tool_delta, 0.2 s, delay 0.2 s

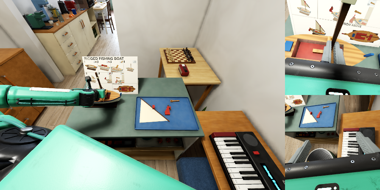R 531 250 53, -30 66 69, 95 18 25, 110. L -281 531 521, -2 57 82, 100 4 0, 7. Base. Head 23 48. Camera 686, 0 74 67, 100 0 0

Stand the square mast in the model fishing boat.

R500500500500500500500 L491500506500500500493 B500500500
